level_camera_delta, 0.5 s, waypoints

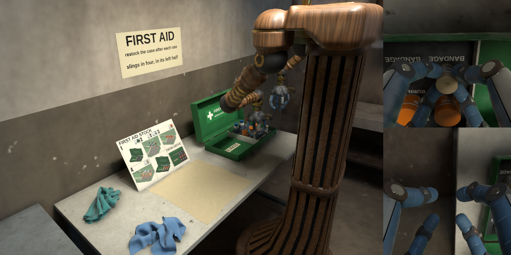R 652 701 1952, 0 100 0, -100 0 -3, 46, tips 0 -33 179, 33 0 179, 0 33 179, -32 0 179. L 423 808 1711, 0 100 0, 3 0 -100, 27, tips 0 22 178, 24 0 178, 0 -24 178, -24 1 178. Base. Camera 1678, -2 40 92, 100 5 0

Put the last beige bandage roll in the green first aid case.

R500500500t500500500i500500500m500500500r500500500 L500500500500500500507t500504500i503500500m500497501r497500501 B500500500
